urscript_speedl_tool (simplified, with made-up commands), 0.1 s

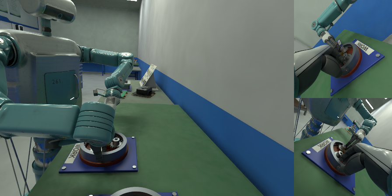R -121 303 414, -2 98 21, -12 -21 97, 11, tips 15 34 124, 24 60 126, 7 60 125. L -138 303 559, 2 98 -20, -11 20 97, 12, tips 15 -32 124, 23 -59 126, 6 -59 126. Base. Camera 1231, 2 27 96, 100 -7 0

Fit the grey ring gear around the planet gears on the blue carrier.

right: speedl(in_tool([0.000, 0.000, 0.000, 0.00, 0.00, 0.00]), a=5)
right: rq_move(205)
right: set_thumb([0.000, -0.022, 0.000])
right: set_index([0.000, 0.026, 0.000])
right: set_middle([-0.001, 0.025, -0.001])
left: speedl(in_tool([0.000, 0.000, 0.000, 0.00, 0.00, 0.00]), a=5)
left: rq_move(204)
left: set_thumb([0.000, 0.016, -0.001])
left: set_index([0.003, -0.051, -0.010])
left: set_middle([0.001, -0.035, -0.010])
set_base([0.000, 0.000, 0.00])
